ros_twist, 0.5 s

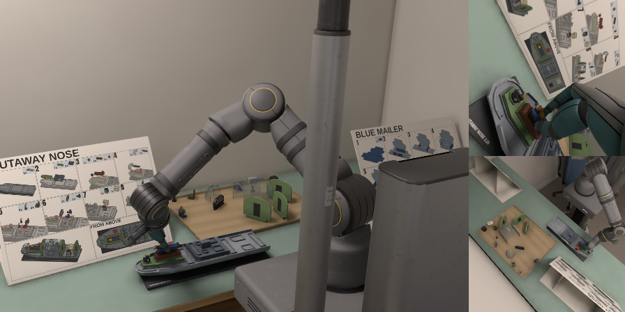R 382 269 77, 0 -41 -91, 100 -1 0, 3, tips 12 29 104, 13 52 105, 6 37 55. Base. Camera -663 618 710, 84 -43 -34, -45 -89 2

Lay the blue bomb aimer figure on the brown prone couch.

twist: {linear: {x: -0.005, y: 0.000, z: -0.010}, angular: {x: 0.00, y: -0.04, z: 0.02}}
gripper: {position: 0.000}
thumb: {thumb_x: 0.000, thumb_y: 0.000, thumb_z: 0.000}
index: {index_x: 0.000, index_y: 0.000, index_z: 0.000}
middle: {middle_x: 0.000, middle_y: 0.000, middle_z: 0.000}
cmd_vel: {linear: {x: 0.000, y: 0.000}, angular: {z: 0.000}}
